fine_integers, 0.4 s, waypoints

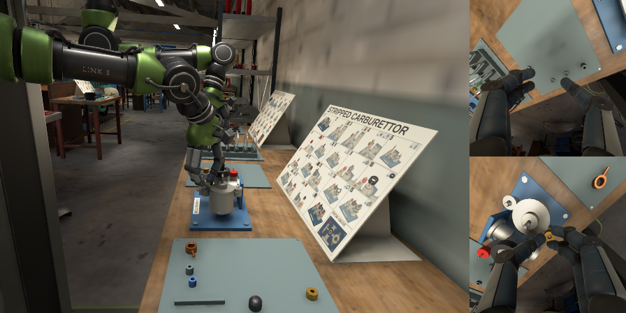R 375 -53 97, 4 0 -100, -70 -71 -3, 3, tips 0 -11 144, 12 13 146, -12 5 146. L 396 238 145, 15 18 -97, -62 -75 -24, 40, tips 0 29 146, 12 -28 146, -12 -28 146. Base. Camera 388 -641 331, 8 96 -28, 100 -7 6
37463,-5273,9670,-28929,11803,-589,345,0,-1138,14430,1152,1336,14594,-1152,498,14555,39644,23819,14529,-27459,9801,-1160,3991,0,2920,14571,1152,-2768,14648,-1151,-2795,14647,0,0,0

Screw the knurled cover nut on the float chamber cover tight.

37499,-5318,9668,-28865,11923,-631,516,0,-1306,14435,1151,1492,14600,-1151,659,14573,39713,23844,14488,-27450,9829,-1151,4016,0,2954,14575,1151,-2733,14628,-1151,-2820,14648,8,-22,-8
